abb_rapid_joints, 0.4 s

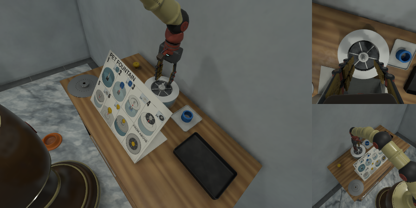R joints 23 51 18 59 0 53 -23, 727 -289 163, -1 0 -100, 0 -100 0, 56. Torso joints 327. Base. Camera 190 -510 687, 56 25 -79, 54 -83 12
MoveAbsJ [22.6,50.7,17.7,59.0,0.0,52.8,-22.6], vmax, fine, tool0;
g_MoveTo 56.4;
Set_torso [327.0];
Set_base [0.0,0.0,0.0];

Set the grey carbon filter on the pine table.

MoveAbsJ [22.5,53.3,18.4,58.0,0.0,50.3,-22.6], vmax, fine, tool0;
Set_base [0.3,0.0,0.0];
